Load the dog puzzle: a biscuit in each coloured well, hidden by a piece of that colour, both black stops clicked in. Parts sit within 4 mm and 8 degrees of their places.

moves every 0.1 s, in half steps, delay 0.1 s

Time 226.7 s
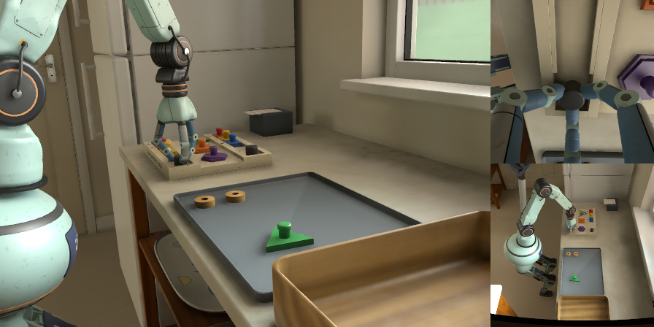C515 R459569529500600501599500490023t500481644i516510643m483510644e430436488

R502506501
R500498500
R500496500
Rt500533479i463478467m539477466
Rt500534478i462477466m540477465
Rt500535476i461477463m541476462
Rt500528484i468481475m534480474
Rt500510496i487493494m513492494
Rt500499500i501500500m499500500
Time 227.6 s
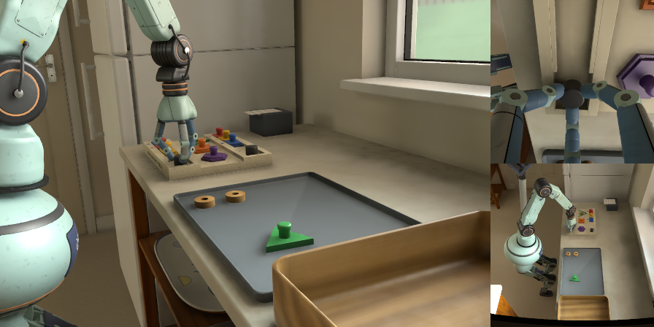C515 R459568529499600500599501490024t500480645i517510644m482510645e429435488

Rt500497500i502501500m498502500
R500500500t500496500i503502500m497502500
hold
hold
Rt500498500i503501500m498501500
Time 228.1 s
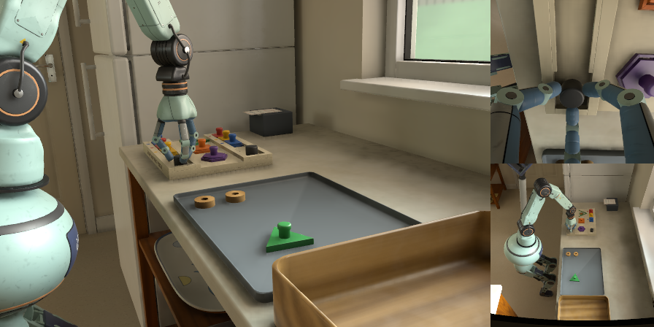C515 R459568529500600500599500490033t500475645i521512645m479513645e429435487

Rt500497501i504502501m497502501
Rt500496501i504502501m497502501
R500498500i503502501m497501501
R500488500i502501501
R501476498
R506460487m499501500
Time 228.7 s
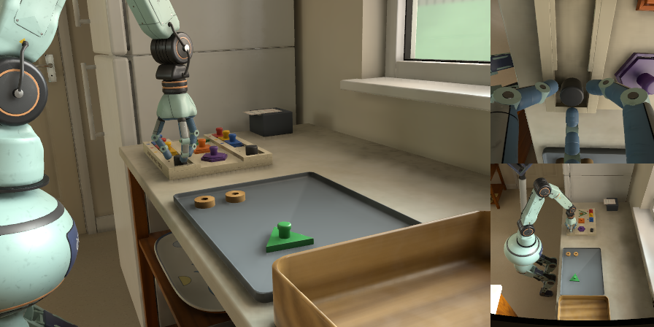C515 R459565529500600500599500490041t500471646i525515646m475514646e428434486

R515450472t500503500i497498500m503499500
R529460445t500508498i489493496m512493496
R540478421t500503500i497498500m503498500
R546492407t500511496i486492494m514492494
R549498401t500498502i504502502m496502502
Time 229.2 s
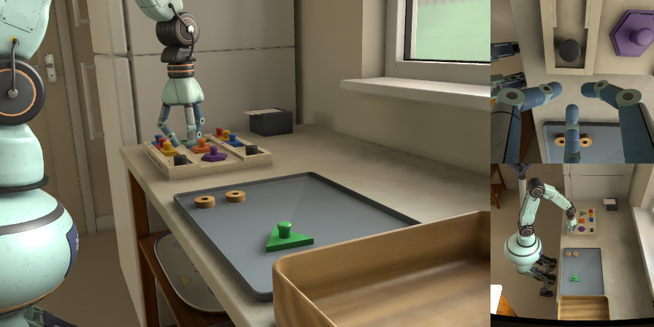C515 R468557513499600501599501490027t500477645i518510645m482510645e423430475

R550500400
R548502403
R549502401
R549502401t500499500
R548502403
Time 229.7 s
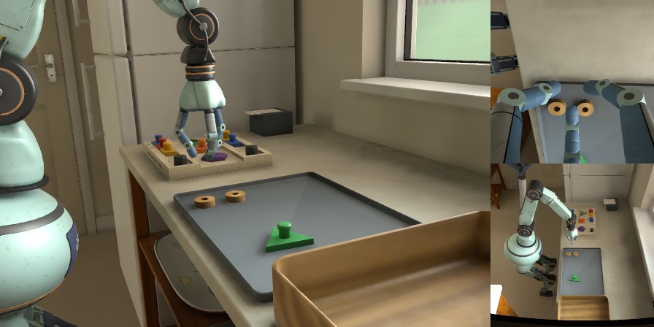C515 R482557486499600501599501490034t500475647i522512646m478512647e426430469

R551502402
R551502402
R551502402
R549502401
R549502401
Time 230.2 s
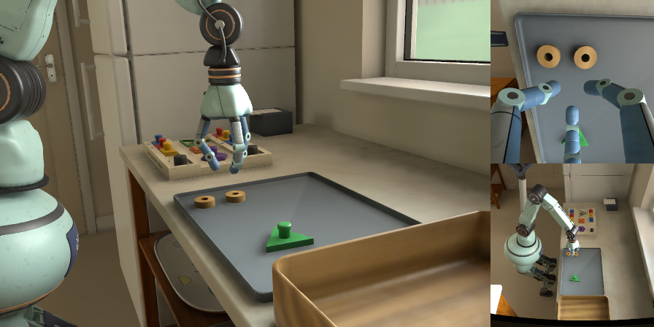C515 R495557459499600501599501490034t500474647i522513647m478512647e435433464

R551504402
R551504402
R548506403
R548508403
R543512414
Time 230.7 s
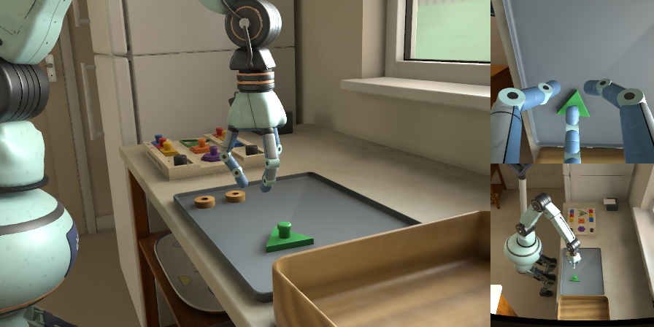C515 R509558433499600501599501490034t500474647i522513647m478512647e446439454

R536514431
R526512452
R515510472
R507506485
hold
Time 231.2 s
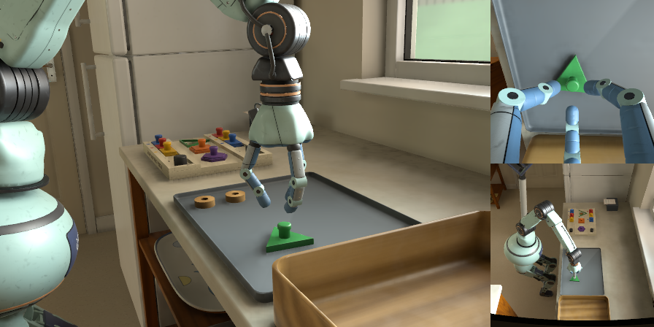C515 R515561421499600500599501490034t500474647i522513647m478512647e453445448

hold
hold
hold
R502508501
R502518501
R500532500
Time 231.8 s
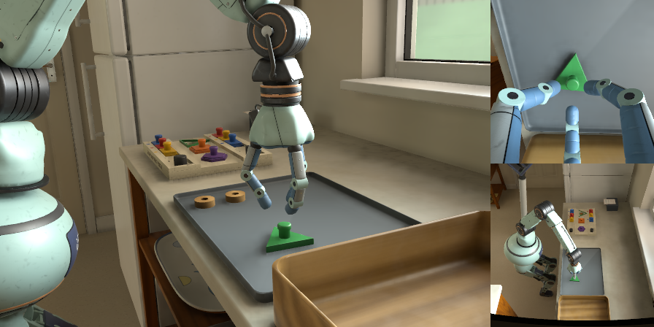C515 R515562421500600500600500490034t500474647i522513647m478512647e453445447

R500540500t500506500i496498500m504498500
R500534500
R498524499t500506500i496498500m505498500
R500512500t500506500i496498500m505497500
R500504500t500506500i496498500m504497500
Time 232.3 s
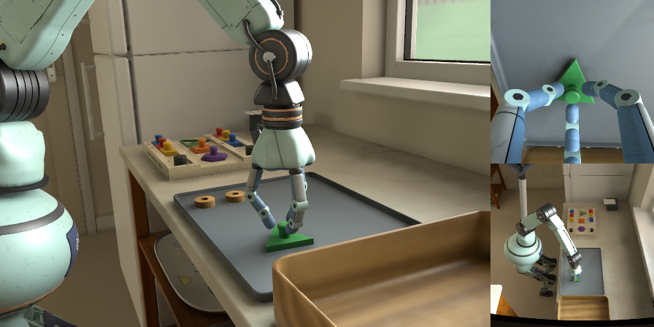C515 R515570421500600500599500490025t500481647i519511647m482510647e457449446

Rt500506500i496498500m505497500
Rt500500499i496497500m500499500
Ri496497500
Rt500503498i499499499m503498498
R500498500t500509497i495497497m509495496
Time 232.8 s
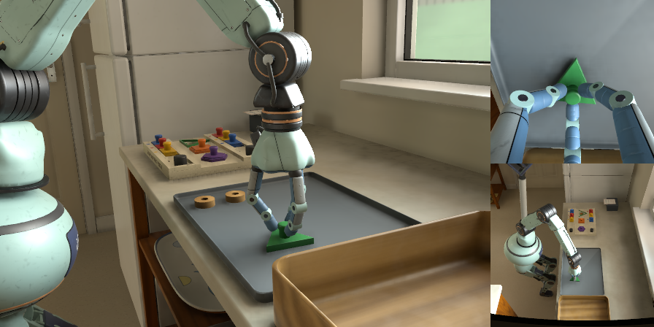C515 R515570421500600500599500490019t500483647i514508647m484509647e457449446

R500490500t500512496i491496495m513493494
R500476500
R499452502t500509497i490495495
R497436512t500508497
R487438538500498500500m511491495
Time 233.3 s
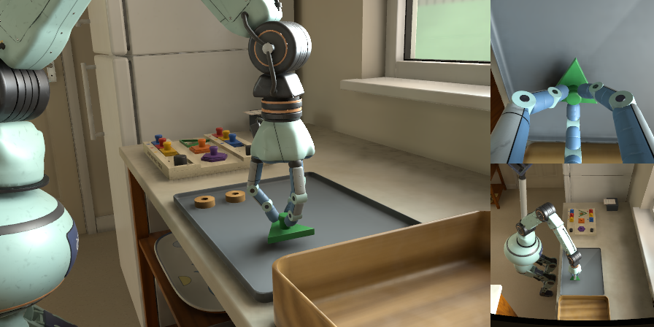C515 R515563421500600500600500490016t500486647i514508646m486510647e452444448

R479454567500494500500
R472472591500490500500
R468488600502490501500
R469496602502490501500t500509496i490494495m512491493
R468498604502490501500t500510495i488494493m513490492
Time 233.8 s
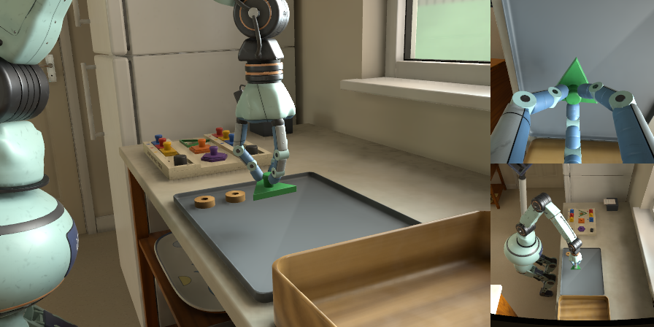C515 R508554442500600500600500497016t500486647i514508646m485510648e442436459

R466500605502488501500t500511495i487493493m514489491
R467500603500488500500t500510495i488494493m513490492
R467500603500490500500i487494493m514490491
R467500603502490501500t500511494i487493493
R467500603502490501500m515489491
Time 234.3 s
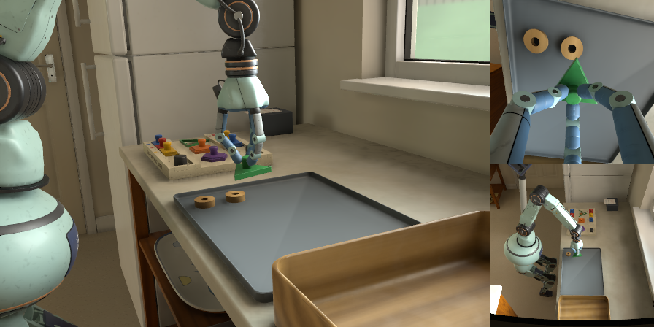C515 R499554471500600499600500507015t500486647i514508646m486509647e434433468

R467500602502490501500
R468500604502490501500
R468500604502490501500
R468500604502490501500
R468500604502488501500
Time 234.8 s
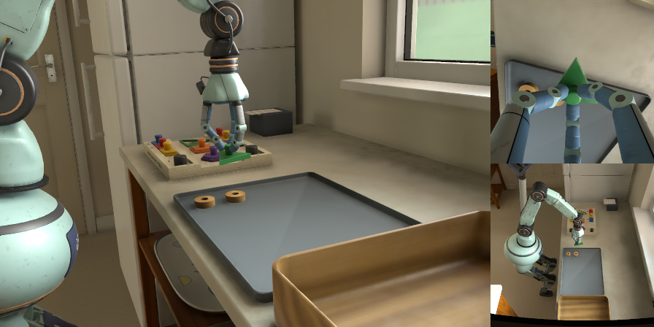C515 R489554499500600499599500517015t500486647i514508646m486509647e431432475

R469500602502488501500
R468500606502490501500
R468500606502490501500
R468500606502490501500
R469500602502490501500
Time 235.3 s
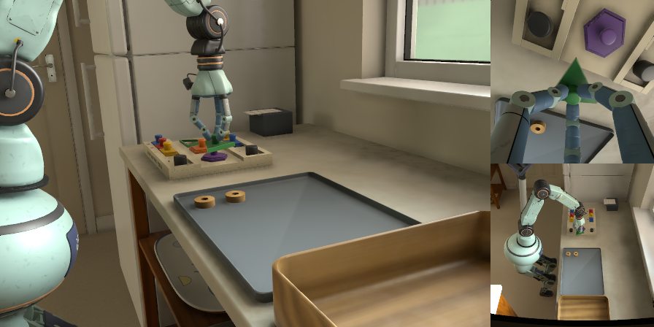C515 R480554528500600499596500527015t500486647i514508646m486509647e432435485

R468500604502490501500
R467500602502490501500
R468500604502488501500t500509496i489495495m512490493
R468500604502488501500t500511495i487494493m514489491
R468500606502490501500t500510496i489495494m513490492
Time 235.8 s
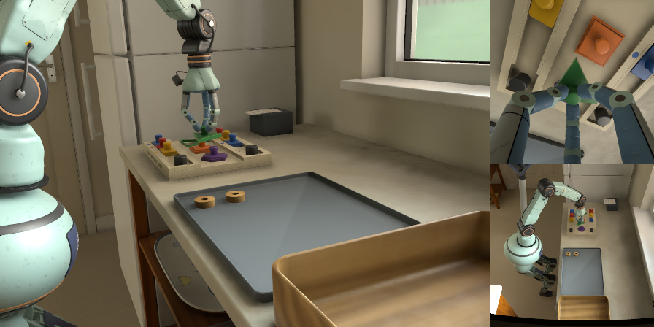C515 R471554556500600500593500536015t500486647i514508646m485509647e432442499

R467500603502490501500t500511495i487494493m514490491
R467502603500490500500m515489491
R470508596501490498500t500510495i488495494m514490492
R473514589503490499500t500508496i491496496m511492494
R479526565502494501500t500509496
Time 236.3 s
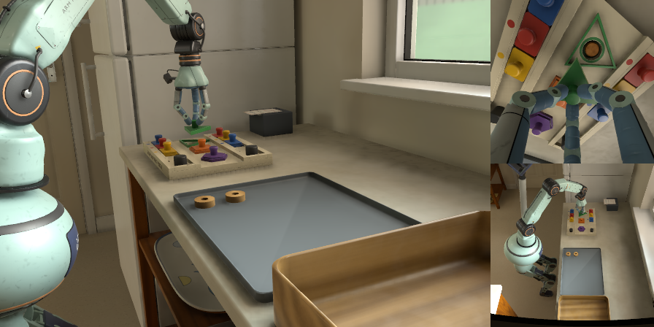C515 R462555584500600499589500545015t500486647i513508646m485509647e431453515

R487538543502496501500t500508497
R495536522t500509496i489495495m512491493
R499528506i491496496m511492494
R500514500
hold
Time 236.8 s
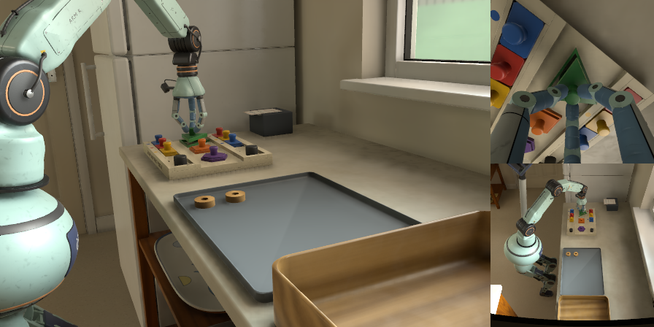C515 R459563592500600500588500547016t500485647i514508646m485509647e432459521

R500500500
hold
hold
R502500496
R501502494
R500506496
